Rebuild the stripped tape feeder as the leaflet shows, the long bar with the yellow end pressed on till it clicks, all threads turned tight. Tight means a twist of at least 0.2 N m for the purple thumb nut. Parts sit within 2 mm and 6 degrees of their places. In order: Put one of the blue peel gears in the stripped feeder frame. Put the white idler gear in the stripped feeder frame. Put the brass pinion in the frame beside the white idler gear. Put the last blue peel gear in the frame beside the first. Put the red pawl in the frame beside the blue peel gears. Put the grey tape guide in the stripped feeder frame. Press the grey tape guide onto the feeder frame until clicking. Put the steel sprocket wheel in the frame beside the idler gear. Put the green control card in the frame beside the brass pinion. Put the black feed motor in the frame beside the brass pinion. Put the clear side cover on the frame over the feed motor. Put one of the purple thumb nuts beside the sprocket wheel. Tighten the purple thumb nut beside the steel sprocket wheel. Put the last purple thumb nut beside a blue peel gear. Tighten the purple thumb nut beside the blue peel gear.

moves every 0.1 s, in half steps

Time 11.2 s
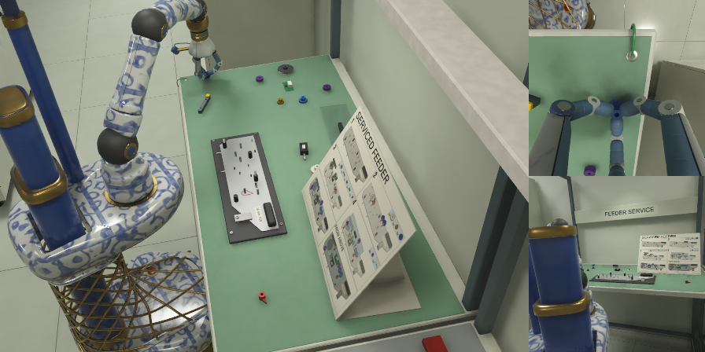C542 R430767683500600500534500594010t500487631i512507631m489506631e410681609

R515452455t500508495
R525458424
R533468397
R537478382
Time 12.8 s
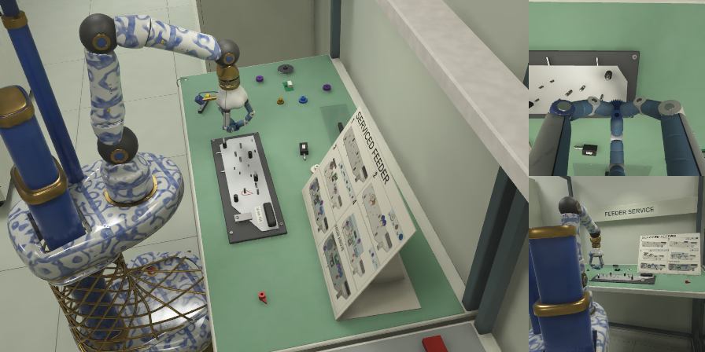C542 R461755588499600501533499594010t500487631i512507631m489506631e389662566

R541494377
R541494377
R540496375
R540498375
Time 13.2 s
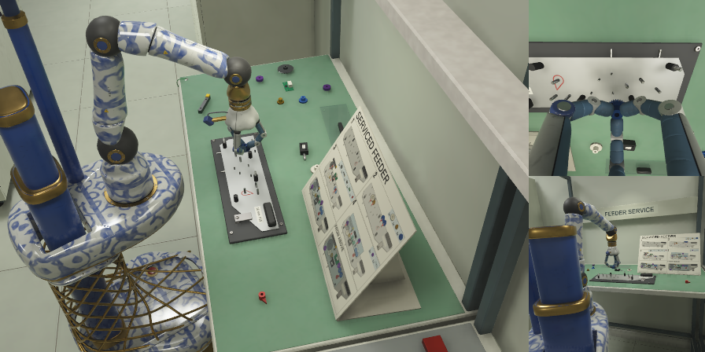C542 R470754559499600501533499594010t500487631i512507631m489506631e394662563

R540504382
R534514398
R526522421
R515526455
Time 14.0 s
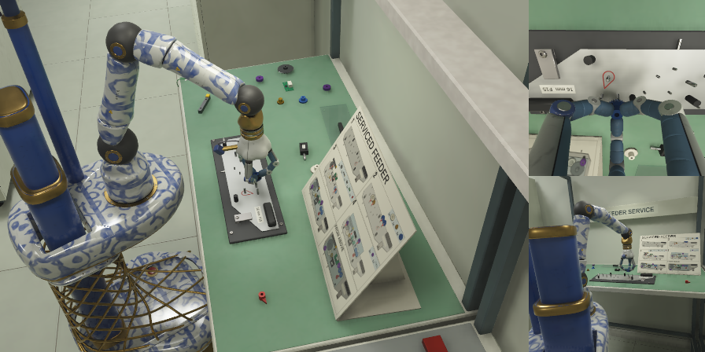C542 R477760538500600500533500594010t500487631i512507631m489506631e406665560

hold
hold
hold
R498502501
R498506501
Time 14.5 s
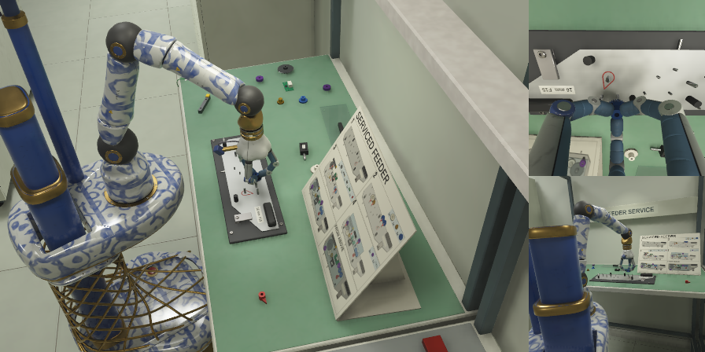C542 R477760538500600500533500594010t500487631i512507631m489506631e406665560

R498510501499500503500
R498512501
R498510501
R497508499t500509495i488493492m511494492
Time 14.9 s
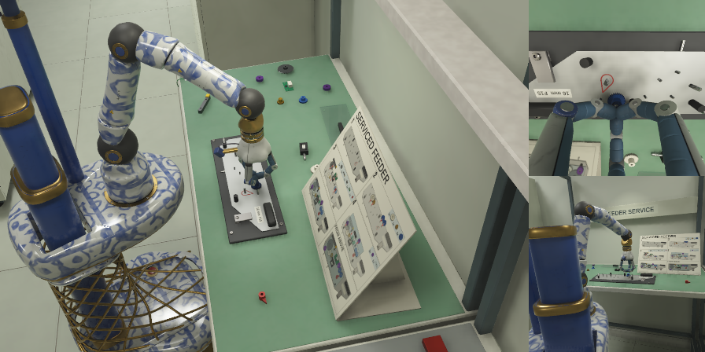C542 R476763539498600500533501594000t500491628i506503628m494503628e407666560

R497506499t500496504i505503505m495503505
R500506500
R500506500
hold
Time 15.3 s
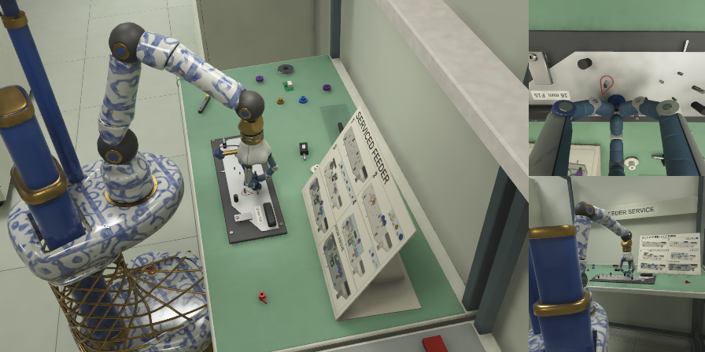C542 R476764538498600500533501594008t500488632i511506632m489506632e407666560

Rm499501501
hold
R500492500
R501482502t500498500i502501500m498501500
R513474505t500492500i507504500m493504500
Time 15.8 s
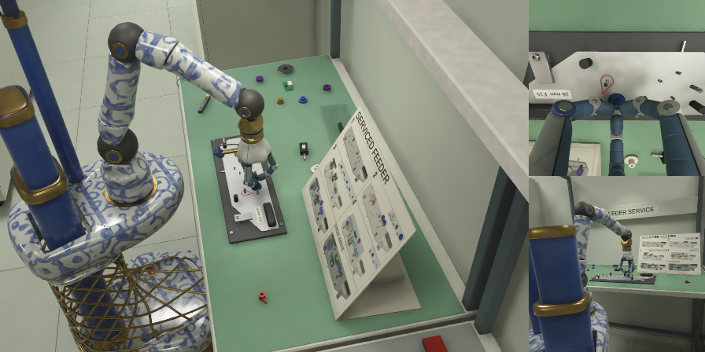C542 R476762539498600500533500594010t500487632i511506633m488506633e407666560

R531468513500504500500i506504500m494504500
R556474525500516500500
R579482533500530500500
R596492541499538498500
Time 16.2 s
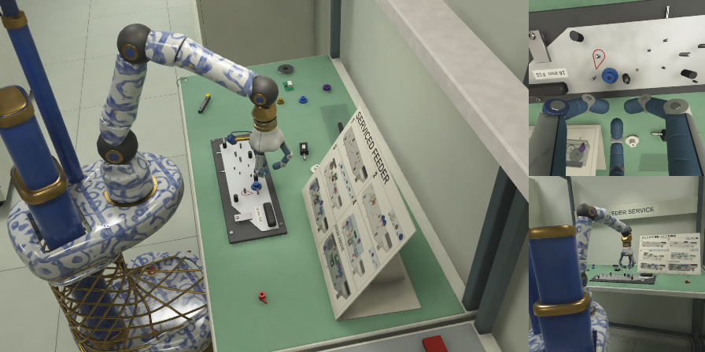C542 R488757543498600500544501590024t500480632i517510633m483510633e414668561

R603500543501542497500
R603506543501542497500
R599510541501540497500
R582516534499530496500
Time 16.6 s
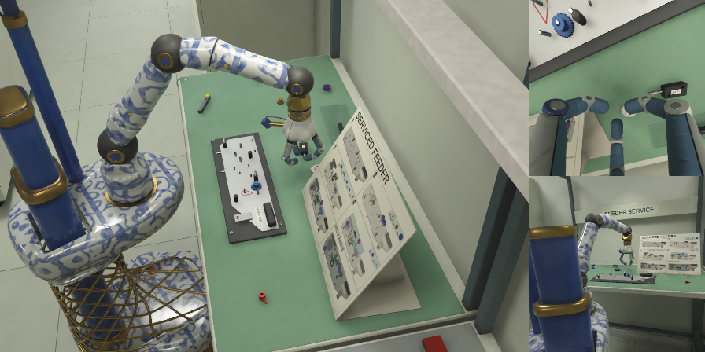C542 R510758552498600500569501572024t500479632i517510633m483510633e432679565

R563522527499520496500
R537526515501510497500
R516524506
R504514499
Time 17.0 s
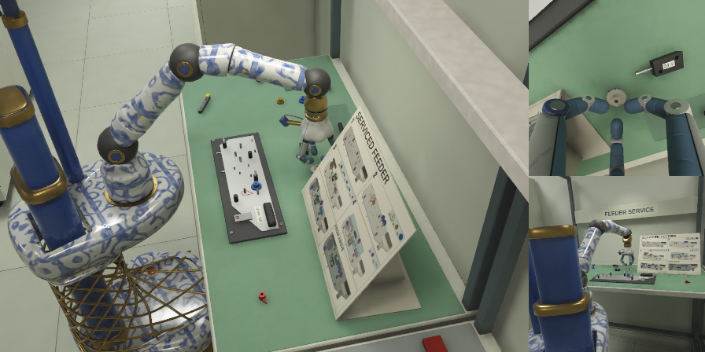C542 R519763556500600500576500565024t500479632i517510633m483510633e440686566

hold
R500502500
hold
hold
hold
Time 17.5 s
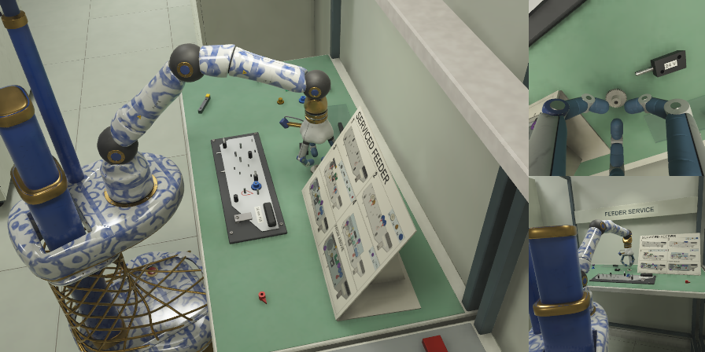C542 R519764556500600500576500565024t500479632i517510633m483510633e440686566

R500510500500502500500
R499522498
R502528499
R500528500
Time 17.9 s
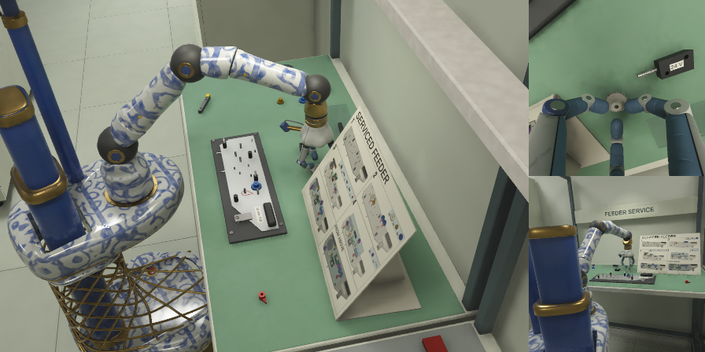C542 R519767556500600500576500565024t500479632i517510633m483510633e441686566

R500522500
R500512500t500503500i497498500m503498500
R500506500t500506500i495497500m504497500
R500504500m504497500
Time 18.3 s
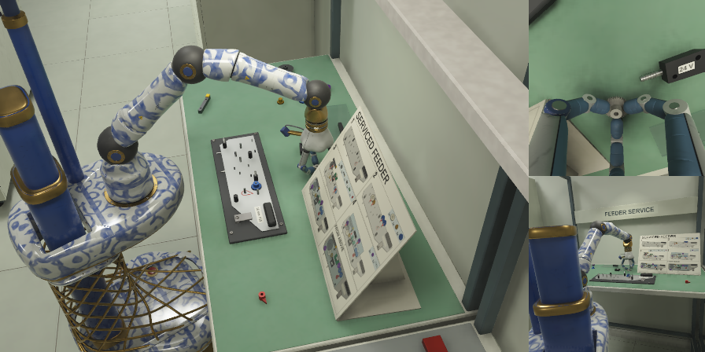C542 R519771556500600500576500565020t500482632i515509633m484509633e441687566

Rt500504500i496498500m504498500
Rt500500499i498499499m502499499
Rt500503498i494496496m506497496
Rt500507495i489494492m511494492
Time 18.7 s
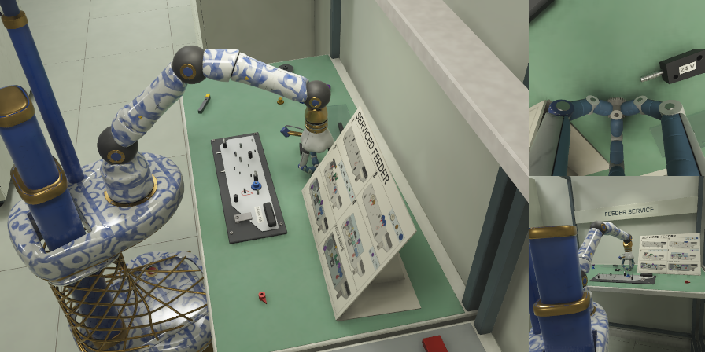C542 R519771556500600500576500565014t500485632i513507633m487507633e441687566

Rt500509494i487493490m513493490
R500490500t500508495i489494491m512494491
R497480499i489494492
R487466502500498500500
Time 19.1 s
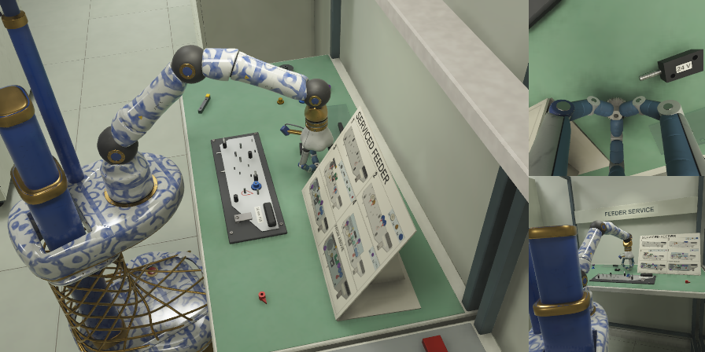C542 R519769556500600500576500565010t500486631i511506631m488507631e441687566

R471456508500494500500
R444458517500482500500
R417462524500466500500
R397470527499456503500
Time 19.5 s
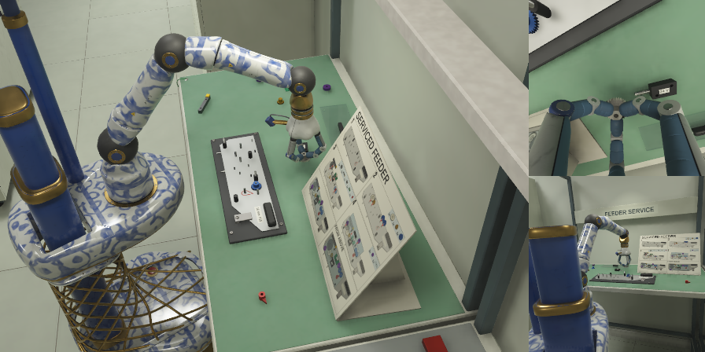C542 R508761559501600500566499575010t500486631i511506631m488507631e429677567

R390478530499454503500
R386486532501452502500
R383490532499452503500
R385496531499452503500
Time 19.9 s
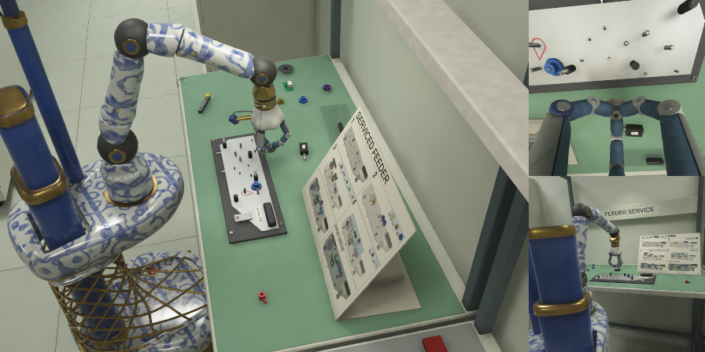C542 R483757566501600500536500593010t500486631i511506631m488507631e407665566

R392500531499454503500
R406508526499464503500
R427518521499478503500
R457524512501488502500
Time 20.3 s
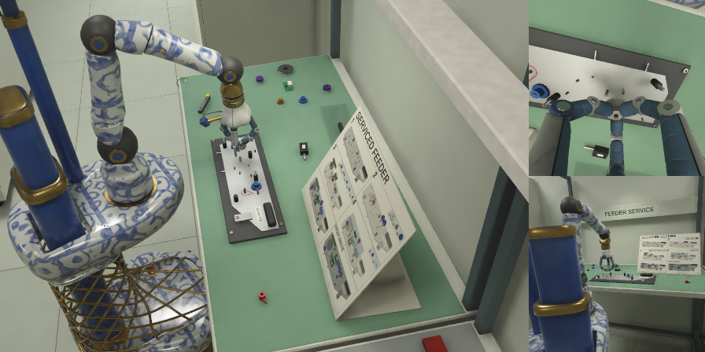C542 R463759572501600500511500599010t500486631i511506631m488507631e389662564

R483524504501496502500
R496516501i489495492m511493492
hold
R500500500
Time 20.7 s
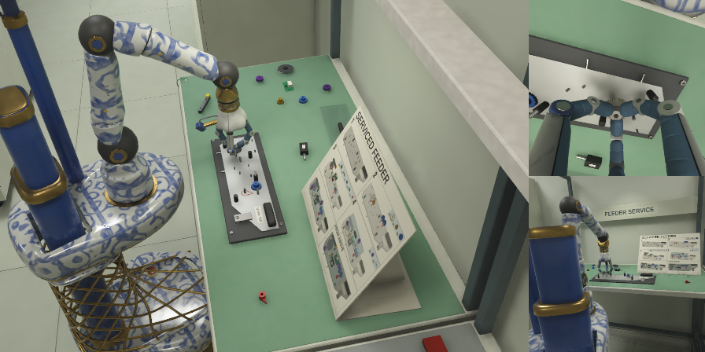C542 R461762572500600500509500600010t500486631i511506631m488506631e389662564

hold
hold
R500500500
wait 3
R500502500499500498500
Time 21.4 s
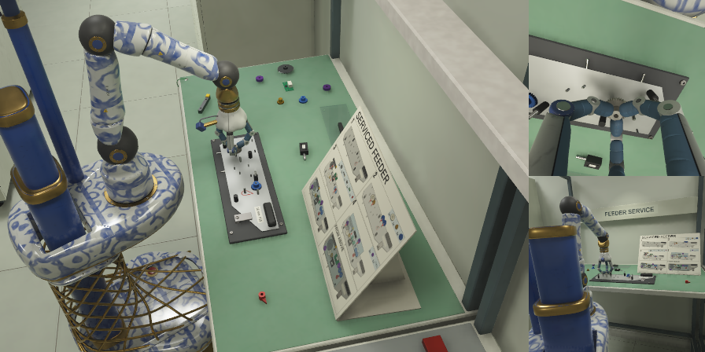C542 R461763572500600500509500600010t500486631i511506631m488506632e389662564

R498502501498500497500
R498504501
R498506501
R500508500
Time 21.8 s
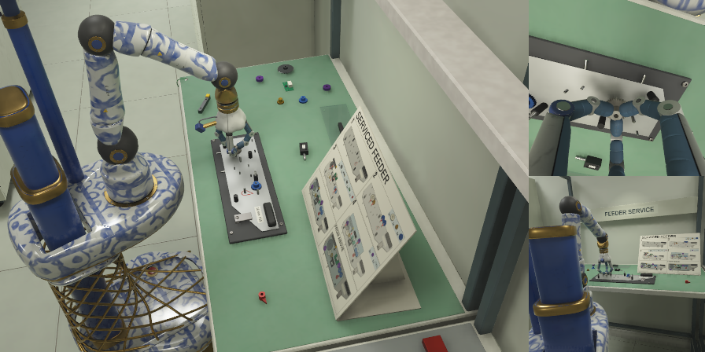C542 R460764573501600499509501600010t500486631i511506631m488506632e389662564

R500508500
R500508500
R500508500
R500510500
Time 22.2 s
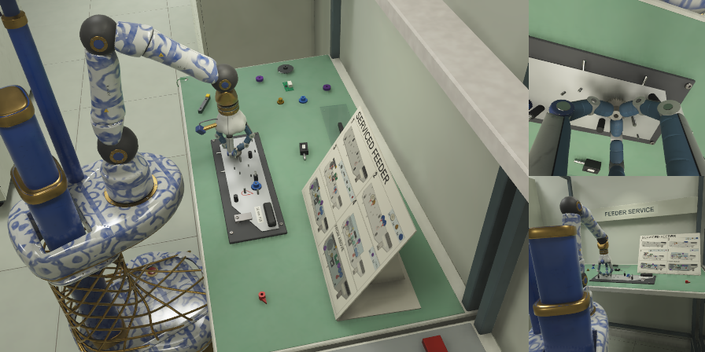C542 R460765573501600499509501600010t500486631i511506631m488506632e390662564

R500510500
R500508500
R500508500
R500510500
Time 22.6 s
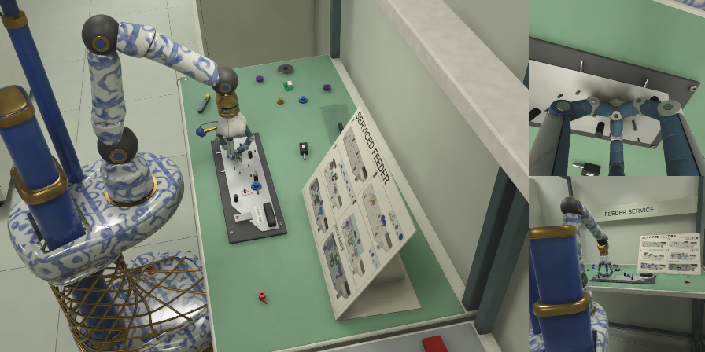C542 R460768573501600499509501600010t500486631i511506631m488506632e391662564

R500510500
hold
hold
R500500500t500506496i492496495m509495494
Rt500502498i497498498m503498498
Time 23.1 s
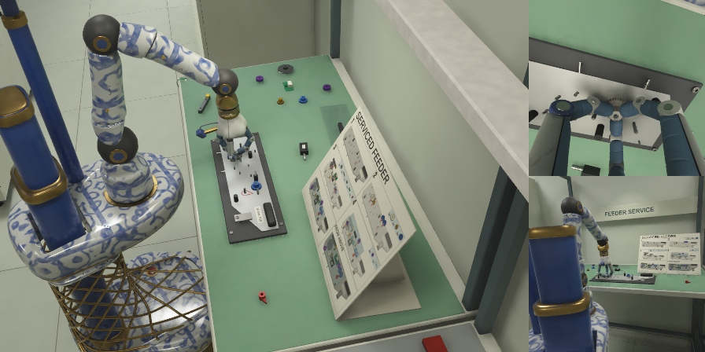C542 R460769573501600499509501600010t500486631i511506631m488506632e392662565

R500498500t500499500i501500500m499500500
Rt500498500i501501500m499501500
Rt500498500i502501500m499501500
Rt500498500i501501500m499501500
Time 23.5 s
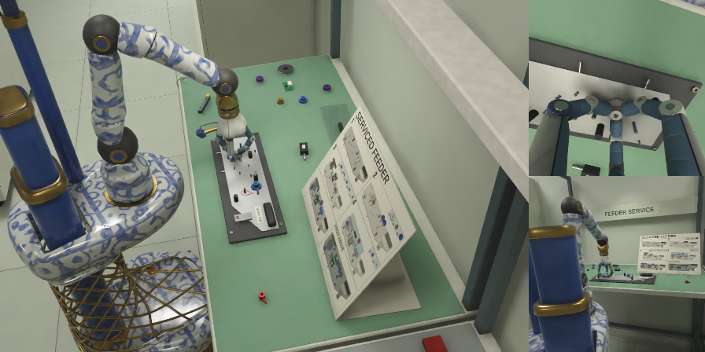C542 R460768573501600499509501600014t500484631i512507632m486507632e392662565

Ri501501500
R500490500
R501478502t500498500i503502500m498502500
R506464513t500497501i504502500m497502500
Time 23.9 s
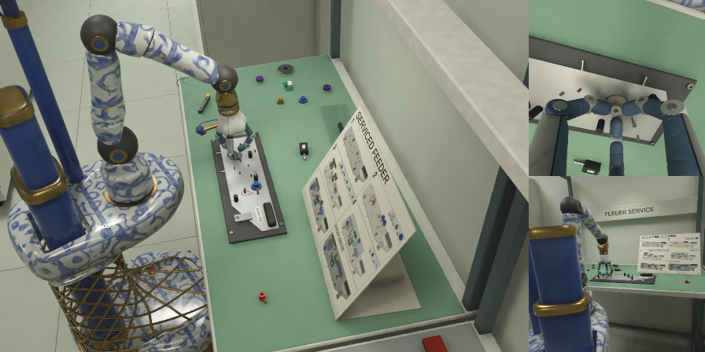C542 R461765573501600499509501600018t500482631i514508632m485508632e390662564

R513454530i504502501
R528458558498498501500t500498501m498502501
R542468585498496501500
R550482601501494502500
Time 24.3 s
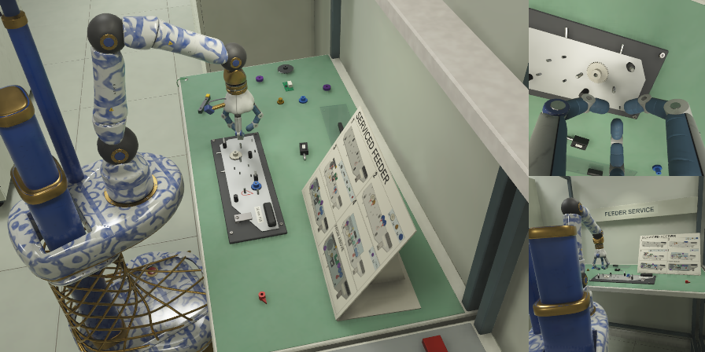C542 R468757587501600498507502600024t500480632i517510632m483510633e394662567

R552492607503494501500
R553500612503494501500
R554502613i501500500
R556504612502496499500
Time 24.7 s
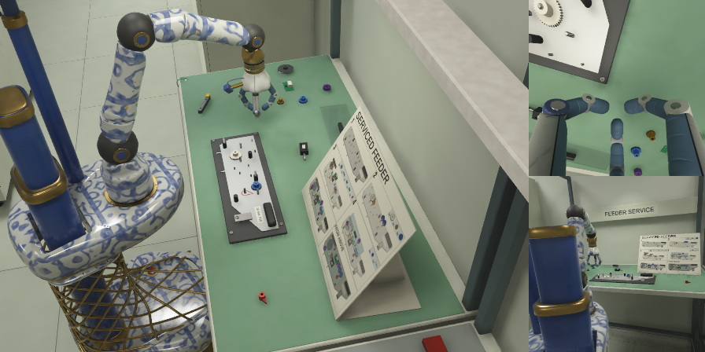C542 R479756611500600498504502600024t500480632i517510633m483510633e409667576

R554506611502494499500
R553508609502494499500
R550510604502494499500
R544516589
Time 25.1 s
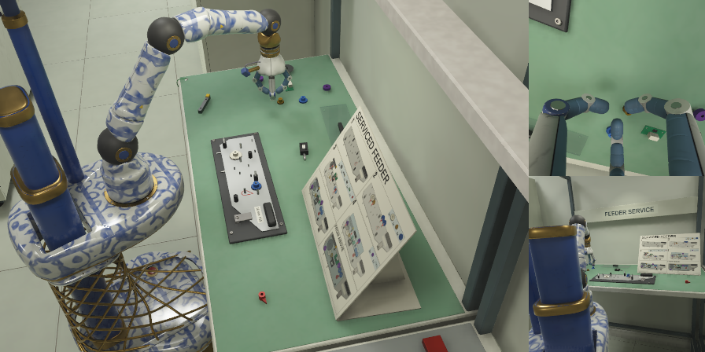C542 R489758632499600498500502600025t500479632i518510633m483510633e424678588

R535522568
R521526541
R510524518
R502514503
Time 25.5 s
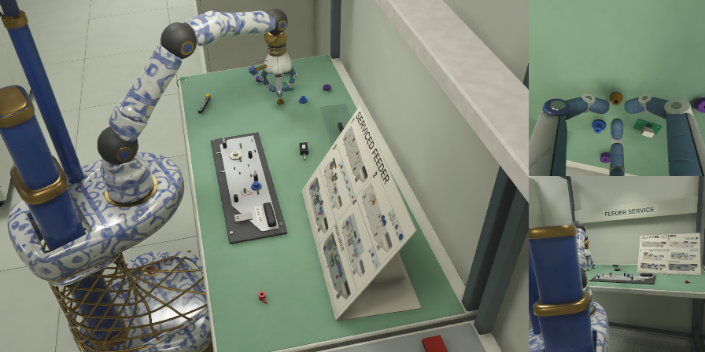C542 R494763642500600499499501600025t500480632i518510633m483510633e430685595

hold
R500502500
hold
hold
hold
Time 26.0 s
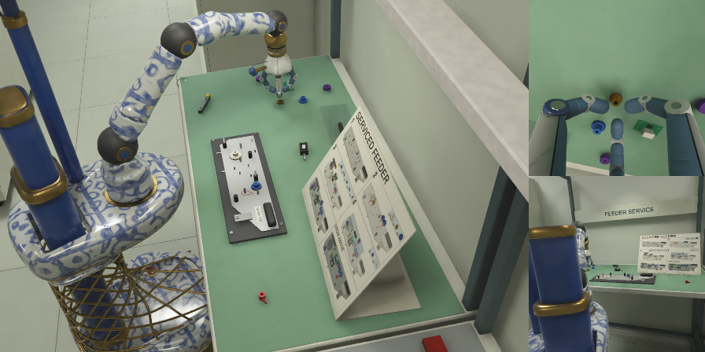C542 R494764642500600499499501600025t500480632i518510633m483510633e430685595

R502510499503498501500
R503522498
R503526498
R500528500
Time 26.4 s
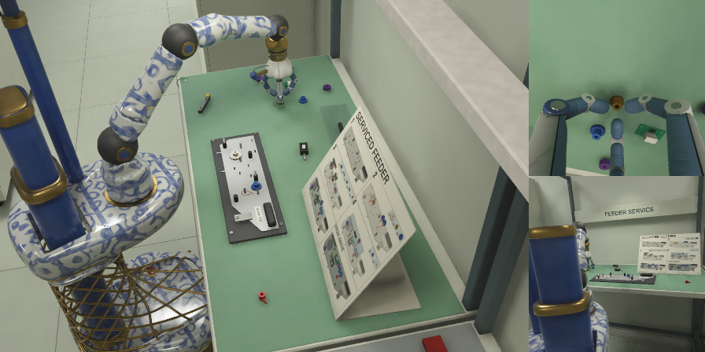C542 R495767642500600500498500600025t500480632i518510633m483510633e431686595

R500522500
R500514500t500503500i497499500m503498500
R500506500t500505500i496498500m504497500
R500504500i496498500m505497500
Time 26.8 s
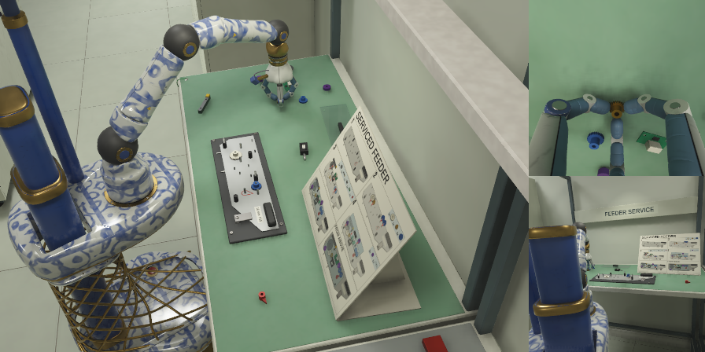C542 R495771642500600500498500600020t500482632i516509633m484509633e432687595

Rt500504500i496497500m505497500
Rt500504500i496497500
Rt500499500i499500500m501499499
Rt500502498i494497496m506497496
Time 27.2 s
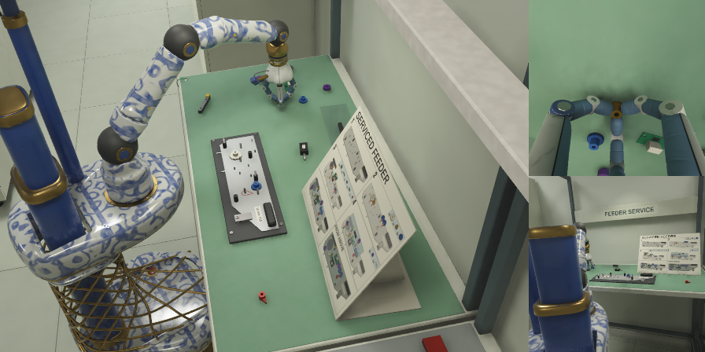C542 R495771642500600500498500600013t500486633i513507633m488507634e432687595

R500498500t500506495i490494491m511494491
R500488500t500509494i487493490m513493490
R498476497i490494492m510494492
R493464483
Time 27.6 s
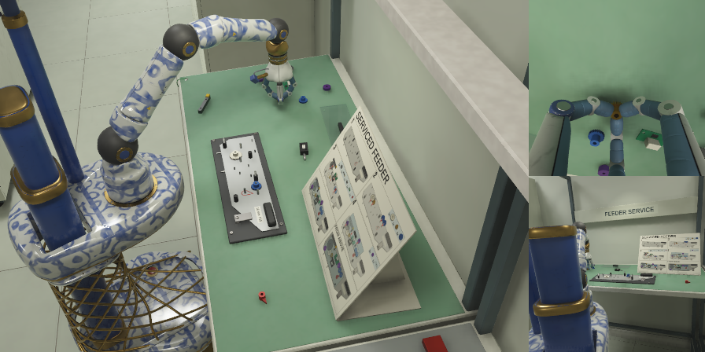C542 R495769641500600500498500600009t500487631i511506631m490505631e431686595

R485454464500496500500
R473456433500486500500
R463464404500476500500i490494493
R456474387500470500500
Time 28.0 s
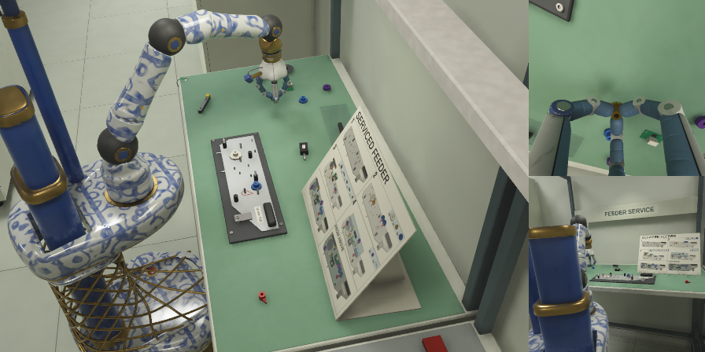C542 R489760628501600501489499599009t500487631i511506631m490505631e423676585

R453482382498468501500
R451488380498468501500
R453490382498468501500
R451492380498468501500
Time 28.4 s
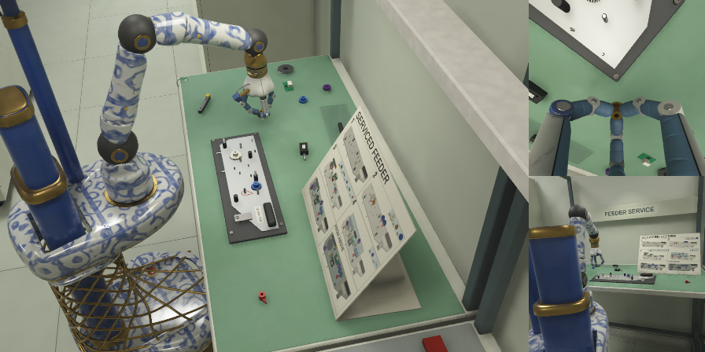C542 R480758606501600501468499595009t500487631i511506631m490505631e408666572

R451492380497468502500
R454496381497468502500
R455502385498470501500
R461510401498478501500
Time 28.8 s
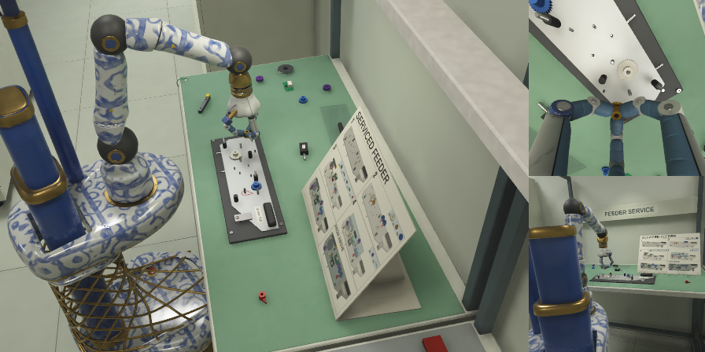C542 R470757580501600501447500585009t500487631i511506631m490505631e394662565

R469518424498486501500
R484524455498492501500
R494526480
R498516494
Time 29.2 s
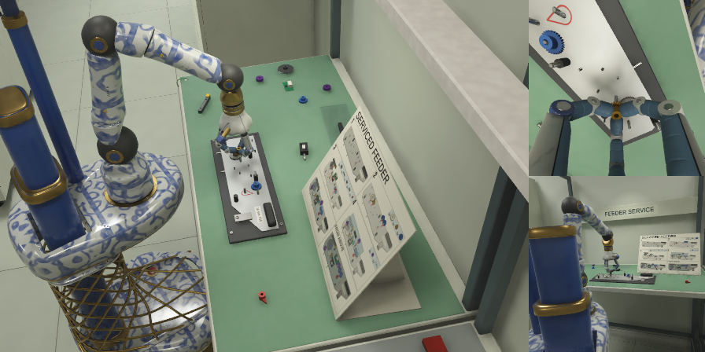C542 R464761566500600501439499579009t500487631i511506631m490505631e392662563

R500506500
hold
hold
hold
R500500500
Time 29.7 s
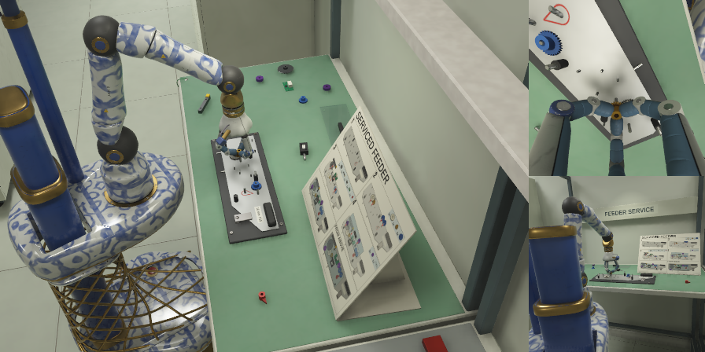C542 R464762566500600500439500579009t500487631i511506631m490505631e392662563

R503504501
R503508501499500503500
R501508502
R501506502
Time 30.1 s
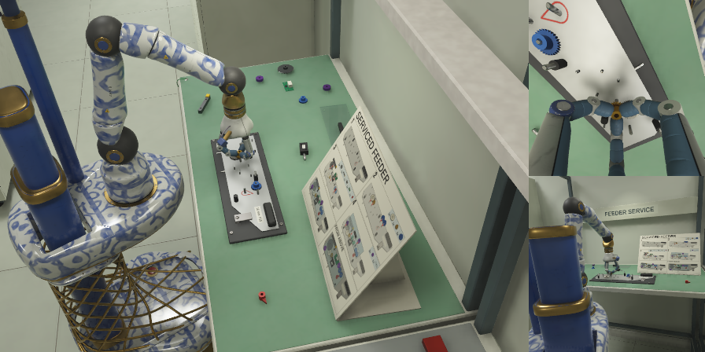C542 R464764566499600500439499579009t500487631i511506631m490505631e394662563

R500506500
R500508500
R498510501
R500510500
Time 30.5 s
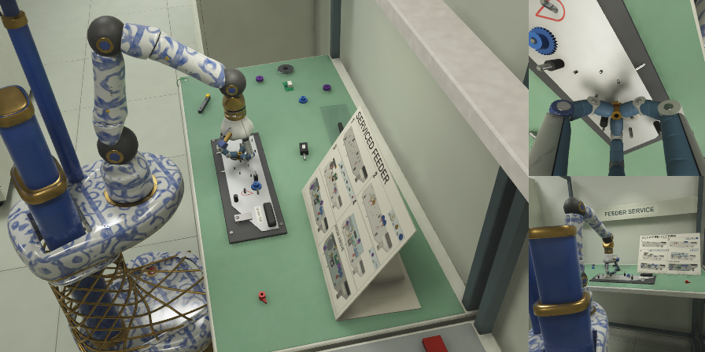C542 R464765566499600500439499579009t500487631i511506631m490505631e395662564

R500510500
R500510500
R500508500
R500508500m509494493
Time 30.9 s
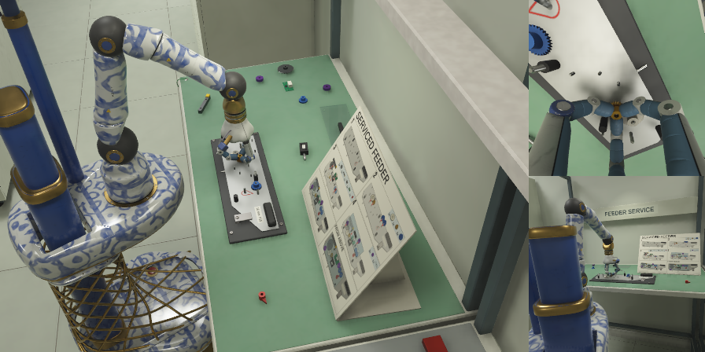C542 R464768566499600500439499579009t500487631i511506631m490505631e396663564

R500510500
R500508500
R500504500
hold
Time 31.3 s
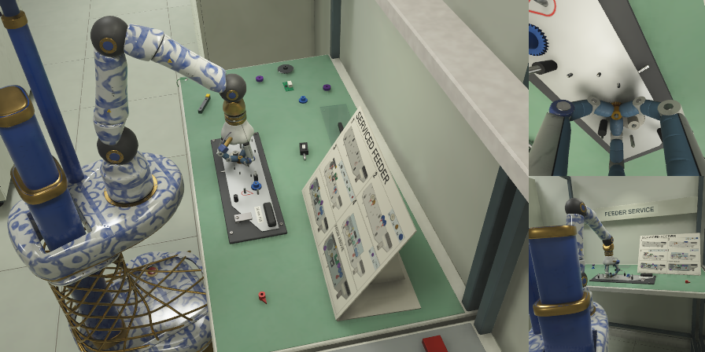C542 R464769566499600500439499579009t500487631i511506631m490505631e396663564

hold
Rt500504498i495496497m505497497
R500500500t500500499i499500500m501500500
Rt500499500i501500500m499500500
Rt500498500i501501500m498501500
Ri501501500
hold
Rt500499500
R500490500
R501478502t500497500i503502500m498502500
